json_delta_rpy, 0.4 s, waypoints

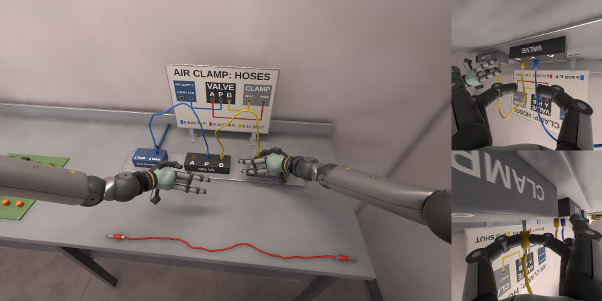R 749 -57 87, 59 68 -45, -75 66 0, 9, tips 0 -17 130, 23 78 145, 0 11 131, -23 77 145. L 616 194 136, 71 -50 -49, 57 82 -1, 28, tips 0 24 129, 23 -103 129, 0 -22 131, -23 -102 130. Base. Camera 136 9 738, 70 7 -71, 10 -100 0

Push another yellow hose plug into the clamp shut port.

{"right": {"position": {"x": -1.0, "y": -0.8, "z": -9.0}, "rotation": {"roll": -0.3, "pitch": 0.4, "yaw": 0.0}, "grip": 0.00, "thumb": {"thumb_x": 0.0, "thumb_y": 18.0, "thumb_z": -11.9}, "index": {"index_x": 0.0, "index_y": -0.4, "index_z": 0.2}, "middle": {"middle_x": 0.0, "middle_y": -27.0, "middle_z": -23.5}, "ring": {"ring_x": 0.0, "ring_y": 1.0, "ring_z": 0.0}}, "left": {"position": {"x": 1.0, "y": 0.0, "z": -0.5}, "grip": 0.23, "thumb": {"thumb_x": 0.0, "thumb_y": -0.2, "thumb_z": -0.1}, "index": {"index_x": 0.0, "index_y": -0.2, "index_z": -0.7}, "middle": {"middle_x": 0.0, "middle_y": -0.4, "middle_z": -0.1}, "ring": {"ring_x": 0.0, "ring_y": 0.2, "ring_z": 0.0}}, "base": {"forward": 0.0, "left": -0.1, "turn_left": 0.0}}
